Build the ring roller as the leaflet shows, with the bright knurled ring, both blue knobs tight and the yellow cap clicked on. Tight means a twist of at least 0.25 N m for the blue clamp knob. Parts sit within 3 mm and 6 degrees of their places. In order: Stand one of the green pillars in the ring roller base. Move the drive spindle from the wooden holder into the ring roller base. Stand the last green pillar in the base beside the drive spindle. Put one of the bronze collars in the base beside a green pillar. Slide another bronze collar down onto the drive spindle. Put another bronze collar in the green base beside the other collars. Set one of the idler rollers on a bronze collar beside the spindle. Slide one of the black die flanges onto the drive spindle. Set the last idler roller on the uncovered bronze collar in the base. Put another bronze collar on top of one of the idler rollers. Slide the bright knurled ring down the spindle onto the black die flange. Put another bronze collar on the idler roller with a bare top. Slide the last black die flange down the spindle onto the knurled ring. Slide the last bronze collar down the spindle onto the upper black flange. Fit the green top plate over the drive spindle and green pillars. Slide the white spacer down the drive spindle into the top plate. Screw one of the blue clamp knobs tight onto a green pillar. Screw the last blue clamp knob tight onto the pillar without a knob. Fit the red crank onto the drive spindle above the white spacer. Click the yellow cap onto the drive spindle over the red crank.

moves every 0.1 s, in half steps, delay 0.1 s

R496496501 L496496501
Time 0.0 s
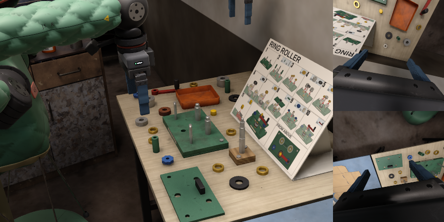C527 R476601462500600500469500595110e365549399 L557597607500600500469500595110e447560669

R497506511500492500500 L493510504499492502500
R498520525500478500500 L489532511496480509500
R500540548500460500500 L485562521491462515500
R503558565500444500460 L482588526489446522460
R502570578500434500460 L479602530483436523460
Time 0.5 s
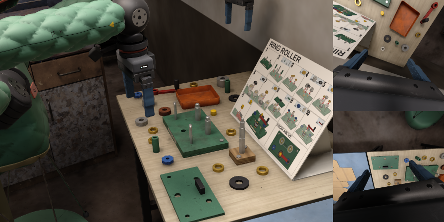C527 R476607468500600500452500588100e370553397 L555606610493600496452500588100e448563672

R501574582500430500460e602566479 L476608527480432524460e506568554
R499572583500430500466 L477604529477432521466
R497572583499430498500 L478602527476432517500
R499566575502436499500 L483592523476438512500
R500554562502448499500e595574498 L488576518479450508500
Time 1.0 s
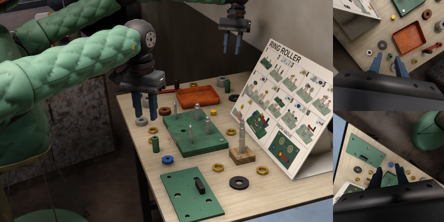C527 R477627489500600499410500543036e394569392 L551634616485594470411500545036e447579690

R501546551502456499500e571526512 L490564515481456505500
R499546550500456500500e553464529 L490558515483460505500e485546545
R498546556500452500500e546414548 L490552517484466502500e486540539
R499548560500450500500e551402559 L494544516486470502500
R500554564502446499500e557392574 L495536512488476501500
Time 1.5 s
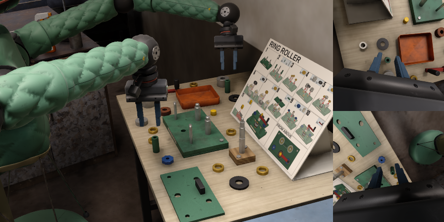C527 R477640503500600499400500502036e409569397 L549650620495588453401500512036e441590705

R502564570502440499500e571380597 L497526505492482500500
R502560568502442499500e577406595 L497512503496490499500
R501550558502450499500e577452573 L497504503498494499500
R499534542501464498500e561490544
R498520523501480498500e544500526
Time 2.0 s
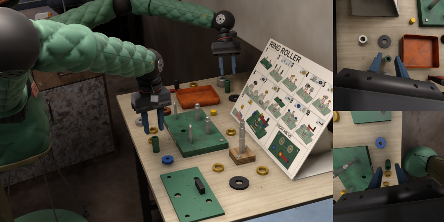C527 R478655519499600499410499456036e425546416 L549656622500585447400500499036e438593711

R497508513502490499500
R498502509502494499500 L497496503
L497498503498500501500
L499498502
hold
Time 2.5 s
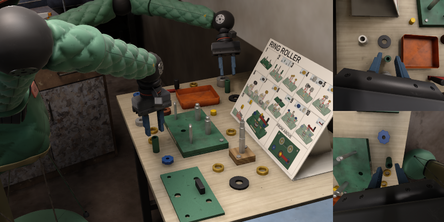C527 R478657522500600500414500449036e430546419 L549656622500585447400500499036e438593712

hold
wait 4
R496494501 L494494502
hold
hold
hold
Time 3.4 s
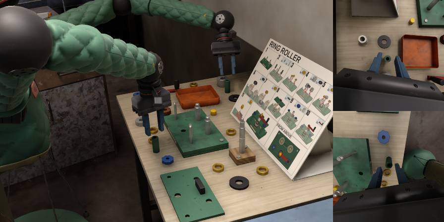C527 R478657522500600500414500449036e429546419 L548655622500585447400500499036e437593712

hold
R497512503498500501500
R495528503
R495542503
R496544501
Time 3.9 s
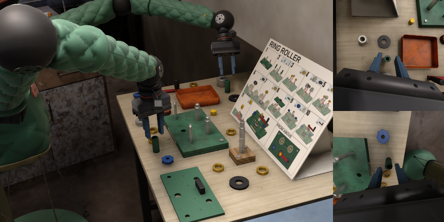C527 R478661522500600499414499449036e431546420 L548655622500585447400500499036e437593712

R496536499
R496522501
R496508501
hold
hold
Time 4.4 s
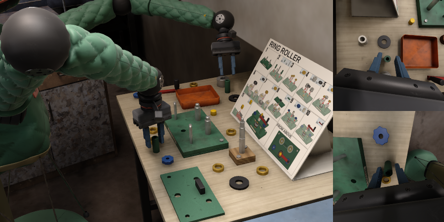C527 R478668522500600500414500449036e436548422 L548655622500585447400500499036e437593712

R498496501500498500464
hold
hold
hold
R499494502
R502478506
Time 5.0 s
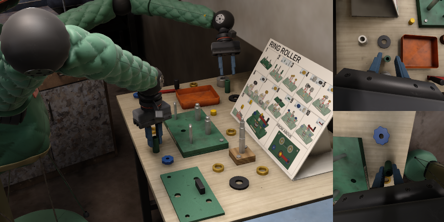C527 R478668522500600500414499449022e436548422 L548655622500585447400500499036e437593712

R504460515500496500500
R515448540500486500500
R526444568500474500500
R533446584498470501500
R536446588500468500500
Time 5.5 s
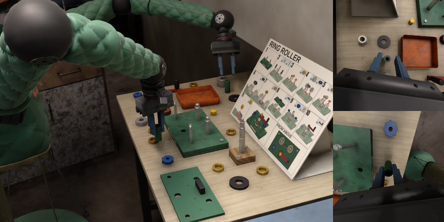C527 R481659530500600499419499441022e439543428 L548655622500585447400500499036e437593712

R536444588500468500500
R536442588502468499500e557494568
R533446586502470499500e562512556
R532450581502470499500e559514557
R529462569500474500500e557520551
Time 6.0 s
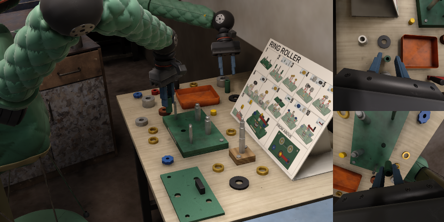C527 R491646552500600499439499421022e450538444 L548655622500585447400500499036e437593712

R520478553500482500500e552530534
R510494530500490500500e543532520
R503504512e527518516
R499508502501498498500
hold
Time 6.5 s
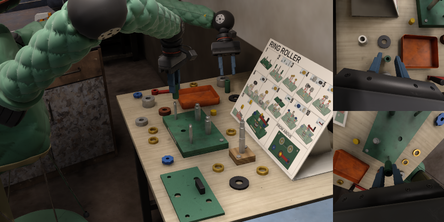C527 R496642563499600498451498413022e459542451 L549655621500585447400500499036e437593712

R496500501
hold
hold
hold
hold
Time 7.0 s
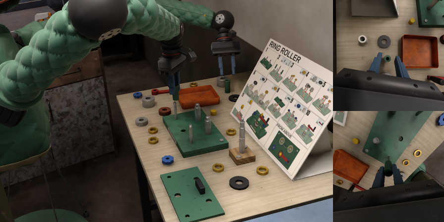C527 R496643563500600499451499413022e459542451 L548655622500585447400500499036e437593712

R494502502
R492508500
R494512502
R496510501
R498512501
R498520501
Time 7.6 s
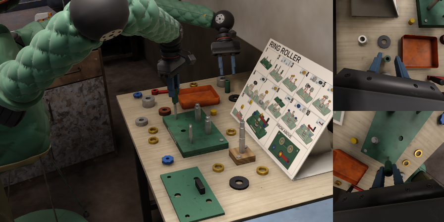C527 R495645563500600499451499413022e460542451 L548655622500585447400500499036e437593712

R496542501
R496562501
R498560501
R498552501
R500542500
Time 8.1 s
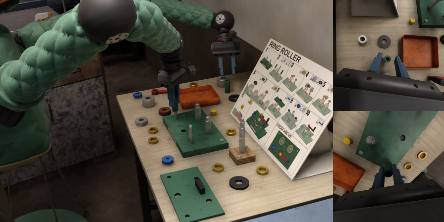C527 R495656563500600499451499413021e464545454 L549655622500585447400500499036e438594712

R500530500
hold
R500502500
hold
hold
R498496501500500500500
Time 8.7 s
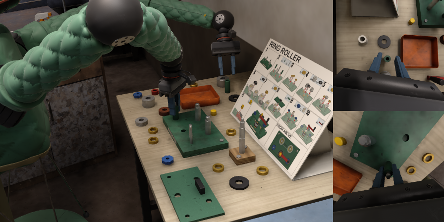C527 R494663563501600499451499413021e467547456 L548655622500585447400500499036e437593712

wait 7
R498496501500500500512
hold
hold
hold
R496494501
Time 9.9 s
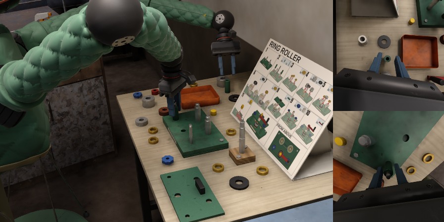C527 R495663563501600499451499413033e467547456 L548655622500585447400500499036e437593712

R498476501
R505452497
R514428484501498502500
R525418469501496502500
R540428450500494500500
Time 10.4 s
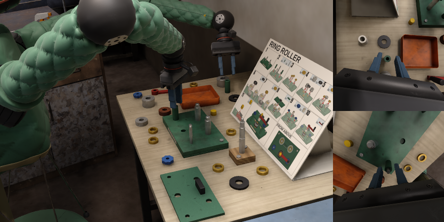C527 R497652561500600499452499412033e463546452 L548655622500585447400500499036e437593712

R555444434500492500497
R564462423500490500500
R567472418500488500500
R567476418498488499500
R565476418498490499500
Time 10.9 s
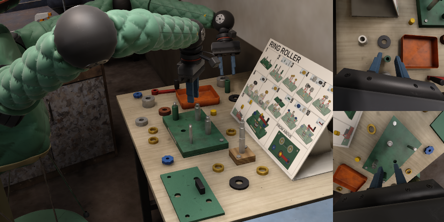C527 R512641542499600500460500409030e455551436 L549655622500585447400500499036e437593712

R568476420499490498500
R567476418500490500500
R567476418500490500500
R567476418500490500500
R566476420499488498500
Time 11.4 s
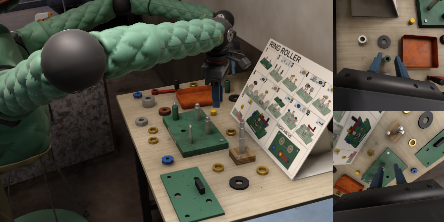C527 R530636521499600500468500405030e450559426 L548655622500585447400500499036e437593712

R561478426498490499500
R548486440498492499500
R534498458500494500500e515518502
R517506477e516516504
R506508490e517510508
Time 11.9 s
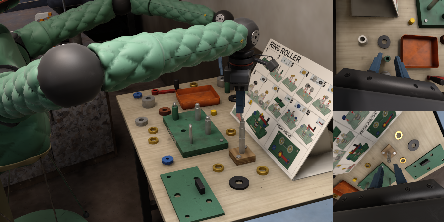C527 R543634506499600501475500403030e448564421 L548655622500585447400500499036e437593712

R499506498
R498504501
hold
hold
hold
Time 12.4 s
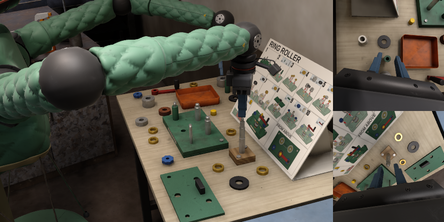C527 R543636505499600500475500403030e449565421 L548655622500585447400500499036e437593712

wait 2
R497512503499498498500
R495532503
R495550503
R496554501499500498500
R498556501
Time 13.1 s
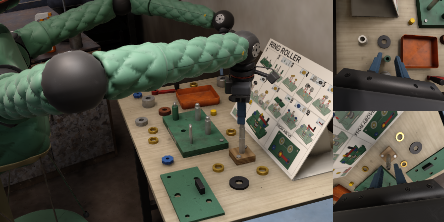C527 R543643505500600500476500403030e450567421 L548655622500585447400500499036e437593712

R498552501
R498538501
R496526501
R496510501
hold
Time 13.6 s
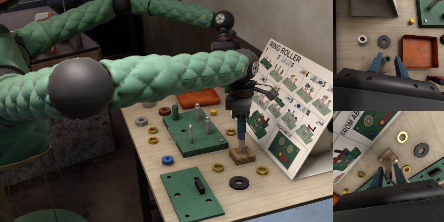C527 R543655505500600500476500403030e452570421 L548655622500585447400500499036e437593712

hold
hold
hold
R498496501500500500470
hold
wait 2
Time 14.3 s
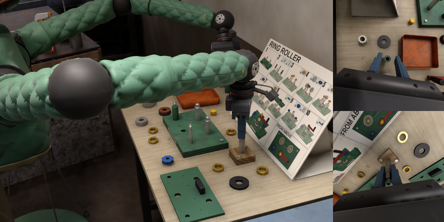C527 R543655505500600500476500403016e452570421 L548655622500585447400500499036e437593712

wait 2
R496484501
R497462503
R481446515
R455440539
R431448560
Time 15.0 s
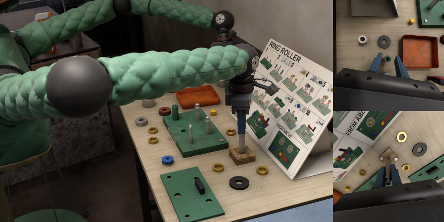C527 R542649506501600500476500403016e451568421 L549655621500585447400500499036e437593712

R420456571
R416464574
R412464575e509472525
R414464575500502500500e510472528
R412466575
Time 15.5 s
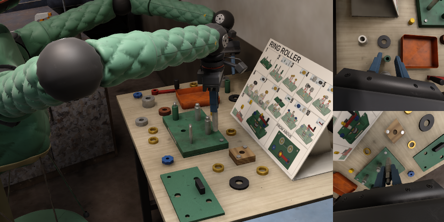C527 R523639523501600500476500403016e448561423 L548655622500585447400500499036e437593712

R412482575
R418508572
R434536557
R461554533
R481552515
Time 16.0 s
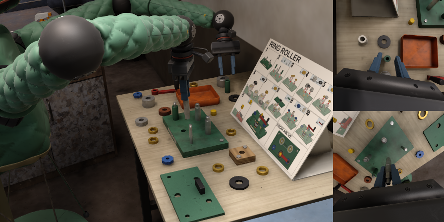C527 R503639541501600499475500403016e450553429 L548655622500585447400500499036e437594712

R491536506
R495516503
R496506501
hold
R498498501
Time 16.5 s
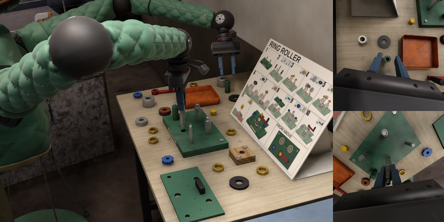C527 R501648543501600500475500403016e453555431 L548655621500585447400500499036e437593712

hold
hold
hold
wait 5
R496500501 L496512501
R496506501 L496528501500498500500
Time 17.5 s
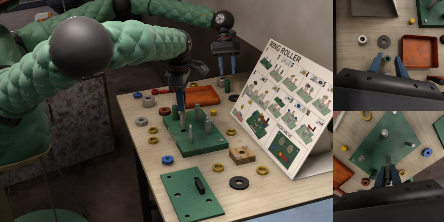C527 R501648543501600500475500403016e453555431 L548655622500585447400500499036e437594712

R496508501 L496542501
R496506501 L498544501
R496502501 L498536501
R496502501 L498522501
R498502501 L498506501
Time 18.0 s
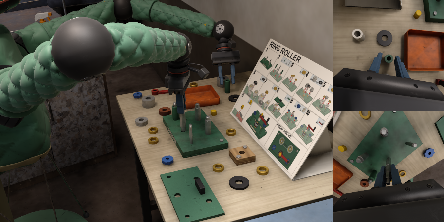C527 R501651543501600500475500403016e454555432 L548666622500585447400500498036e438599712

R498504501
hold
hold
hold
R498504501
R498510501
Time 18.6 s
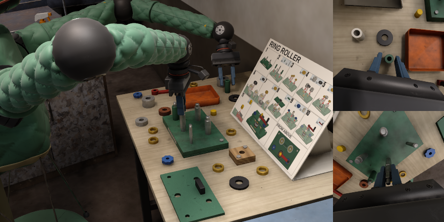C527 R500652542500600500475500403016e454556432 L548667621501585447400500498036e438599712

R498512501
R498508501
R498504501
hold
hold
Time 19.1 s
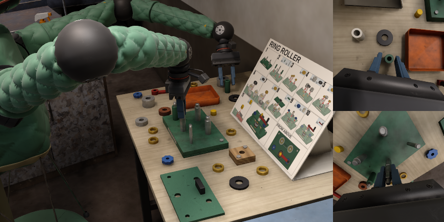C527 R500655542501600500475500403016e455557432 L548666621501585447400500498036e438599712

R499500502498498501511 L498498501500500500464
hold
R498498501500500500500
hold
R496484501 L496484501
R497464503 L495464497e505484488
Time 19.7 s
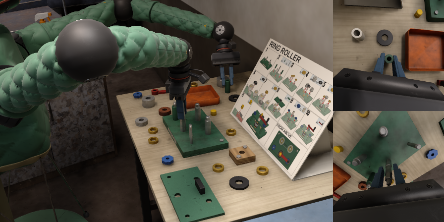C527 R501655542500600500476500403027e455557432 L548666621500585447400500498021e438600712

R498434501e494490500 L489444480499490498500e501468489
R499406498e484484496 L479434452501474498500
R511396487e481486491 L469444423500460500500
R529400469 L462460405500452500500
R548436448 L461478399500448500500
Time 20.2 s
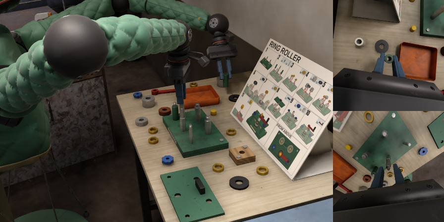C527 R502638542501600500476500403027e450553429 L545655612509585448402500483021e436587712

R565480433 L460482395500446500500
R573518423498500501521 L460480395500446500500
R571538423 L461480399500446500500e504366383
R568546428 L457478402500448500500e498356354
R564546431 L456478406500448500500e489356325
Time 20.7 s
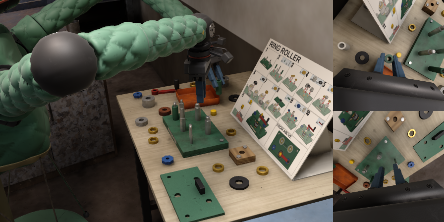C527 R518635525500600500476499403027e446560422 L536651586532585458420500440021e435558694

R563544434 L460480413500450500500e482376316
R563544434499502498500 L460482413500450500500e482406323
R564546431 L460482411500450500500e487440344
R566544431 L459484409500448500500e496470369
R570546430 L456482404498446499500e508492390
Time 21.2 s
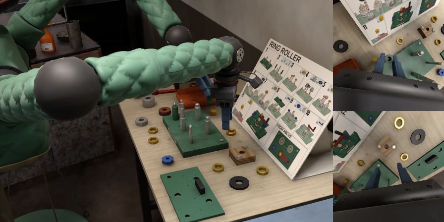C527 R535647507500600500475500403048e448569418 L526647562547585476454500411021e428525650

R568546428 L453482403499446498500e521516416
R564546431 L454482405500446500500e536536433
R553544442 L453482403498446501500e542546433
R537536461 L457482408498450499500e542548431
R519526478 L458484420500456500500e535546431
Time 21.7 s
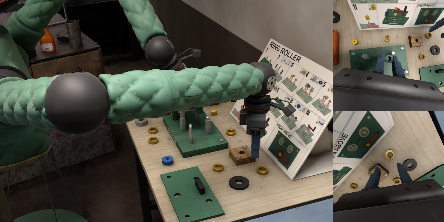C527 R552660489500600500475500403048e451575418 L515643537553585500499500400021e430526628

R506516492 L467484438500466500500e524534434
R498508501 L478488463500478500500e519528454
R499502502500500500500 L486492479499488498500e520530476
R499498502 L494496491500494500500e528536495
L495496495500496500500e527534499
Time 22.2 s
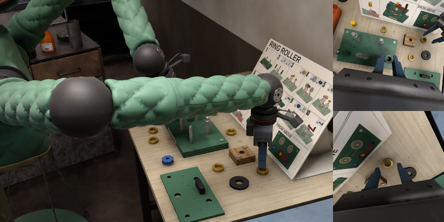C527 R555665486500600500475500403048e452577418 L508641523552585514526500403021e434531617

hold
hold
hold
hold
hold
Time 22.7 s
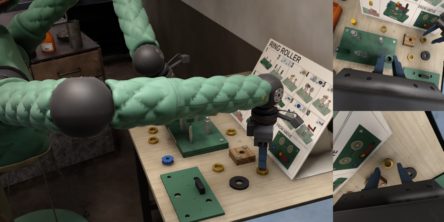C527 R555665486500600500475500403048e452577418 L508641522551585515527500404021e436534618

hold
hold
R497508503 L498504501
R497522505 L496510501498500501500
R497534505 L496514501
R499536502 L497510503
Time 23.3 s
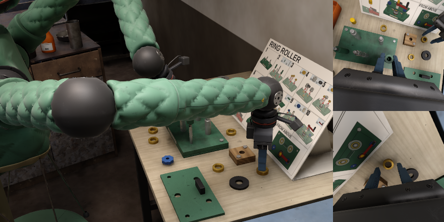C527 R555668487500600500475500403048e453578418 L508643522551585514527500404021e437534618

R496528501 L496514501
R496514501 L496518501
R496504501 L498534501e534546495
L499546502e547564506
L499558502e548568502
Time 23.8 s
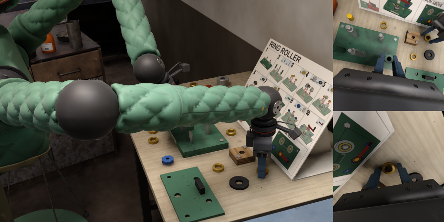C527 R555674487500600500475500403048e455579419 L508649522551585514527500404021e439538617

L499556502e544566501
L498540501e538562502
L498526501e533554506
Le521536501
L497500503
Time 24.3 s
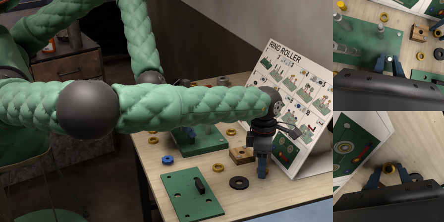C527 R555674487500600500475500403048e455579419 L508661522551585514527500404021e448550620

hold
hold
R498496501500500500460 L498498501500500500512
R499496502500500500460
R499496502500500500460
R498496501500500500467
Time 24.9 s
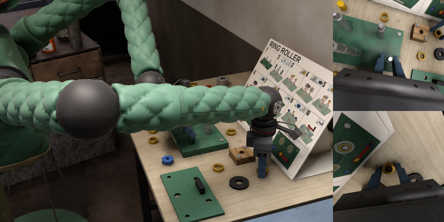C527 R555674487500600500475500403033e455579419 L508661522551585514527500404029e448551621

R496494501 L496494501
R494476502 L487476497
R492454508 L474454497
R479436528 L452430498
R464432551 L436422509
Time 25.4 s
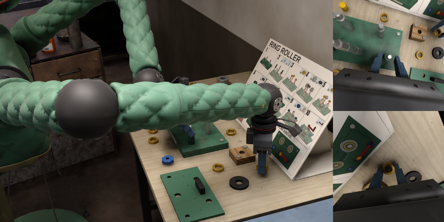C527 R554670487500600500475500403033e454578419 L506657522551585514527499404033e447549621

R449442572 L422436533
R442458584 L419468561500500500515e476464548
R439472589 L428508581e485480554
R439474589 L439536589e495496553
R437474589 L446554591501500502500e504506553
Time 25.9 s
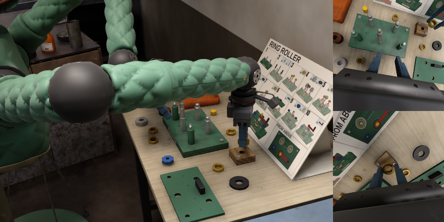C527 R542658505500600499475499403033e453571421 L488646532552585514527499404048e439537632

R435472590e518478530 L449556588e507512548
R435470590 L456552576e508516539
R438472585 L465546557e511518526
R450478567 L480534532
R463482549 L491522513
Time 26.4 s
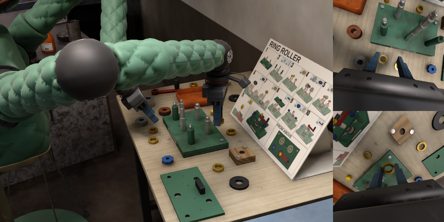C527 R527652527500600499475499403033e456563428 L477660552551585513527499404048e439537644

R477488531 L497512503
R485492521 L498506501
R490494511
R494494508
hold
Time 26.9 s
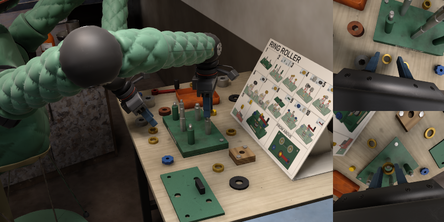C527 R521650535500600500475500403033e457559432 L476664553551585514527500404048e440539644

hold
hold
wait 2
R496510499 L498510501
R493524498 L498522501502500499500
R494530500 L498534501
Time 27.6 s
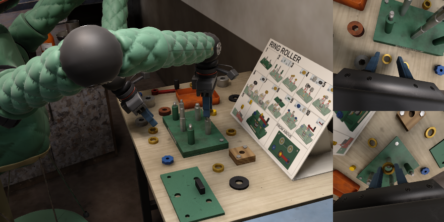C527 R521651535500600500475500403033e457559433 L476665553551585514527500404048e441539644

R498526501 L498534501
R496530501 L497528503
R496538501499500498500 L496516501e512516491
R498544501 L498504501e506508492
R498546501 L498500501
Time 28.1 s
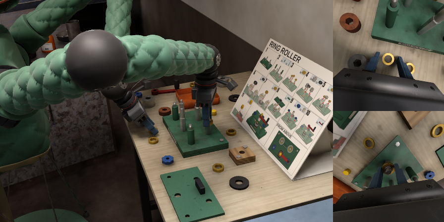C527 R521660535500600500475500403033e459562433 L476673553551585515527500404048e444544641

R498536501
R498524501
hold
hold
R496498501
